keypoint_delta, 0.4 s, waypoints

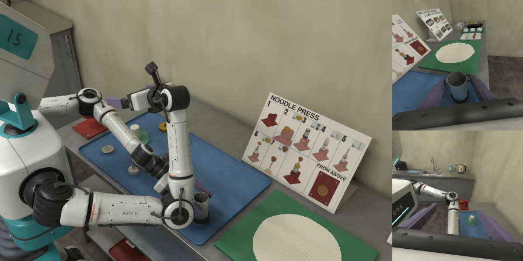R -203 636 1026, -58 40 71, 79 6 61, 128. L 24 986 902, 78 53 -33, -39 0 -92, 74. Base. Camera 1880, 0 60 80, 100 0 0

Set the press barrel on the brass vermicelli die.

R500500500 L500500500511500528488500472 B500500500
